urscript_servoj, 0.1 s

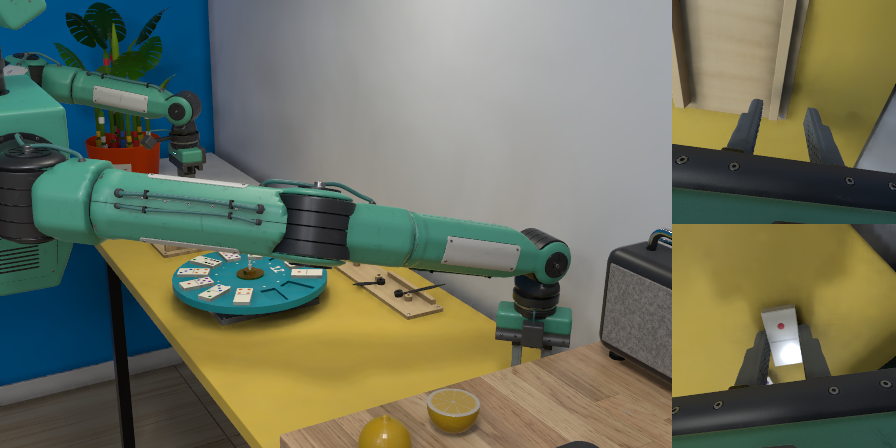R joints 88 41 -110 40 -74 74 -50, 744 -536 775, 0 0 -100, 73 -68 0, 29. L joints 98 72 -107 110 89 -81 37, 514 417 845, 0 0 -100, 2 100 0, 42. Torso joints 539. Base. Camera -94 -1458 1461, 44 83 -33, 88 -47 0
servoj([1.5274, 0.7195, -1.9210, 0.7047, -1.2999, 1.2980, -0.8693]) # right
rq_move(188) # right
servoj([1.7165, 1.2610, -1.8629, 1.9272, 1.5586, -1.4124, 0.6442]) # left
rq_move(158) # left
set_torso([0.539])
set_base([0.000, 0.000, 0.0000])

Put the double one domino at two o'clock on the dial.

servoj([1.5581, 0.7401, -1.9220, 0.7492, -1.3084, 1.3088, -0.8288]) # right
rq_move(218) # right
servoj([1.7168, 1.2617, -1.8628, 1.9282, 1.5583, -1.4124, 0.6445]) # left
set_base([0.000, 0.000, -0.0001])
